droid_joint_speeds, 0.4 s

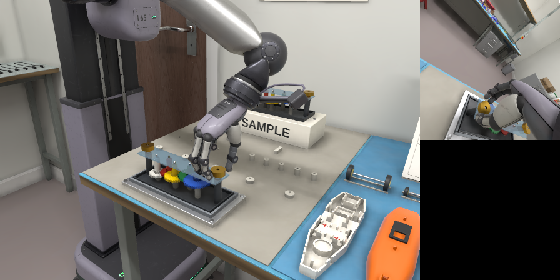R joints 102 22 38 66 102 84 -33, 543 -254 79, 0 0 -100, -37 -93 0, 29, tips 13 18 105, 20 60 105, 5 60 105, -8 34 53. Torso joints 790. Base. Camera 822 -649 342, -55 73 -40, 80 60 0

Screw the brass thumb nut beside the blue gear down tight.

[0.42, 0.32, -0.30, 0.98, -1.03, -0.82, -0.68, 0.64, 0.000, 0.000, 0.000, 0.000, 0.000, 0.000, 0.000, 0.000, 0.000, 0.000, -0.001, 0.006, 0.000, 0.000, 0.000, 0.000]
